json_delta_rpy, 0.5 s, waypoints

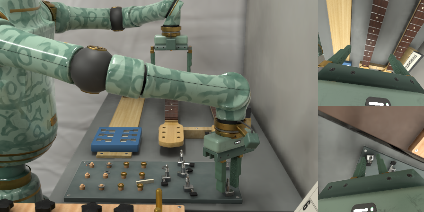R 629 -325 29, 0 -1 -100, -81 -59 0, 30. L 501 252 164, 0 -1 -100, 100 0 1, 110. Base. Camera 502 -1183 469, -3 96 -29, 100 3 -1

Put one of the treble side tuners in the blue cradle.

{"right": {"position": {"x": 0.8, "y": 0.7, "z": -1.5}, "rotation": {"roll": 0.5, "pitch": 0.0, "yaw": 0.0}, "grip": 0.00}, "left": {"position": {"x": 0.1, "y": -0.1, "z": -0.1}}, "base": {"forward": 0.0, "left": -0.1, "turn_left": 0.0}}
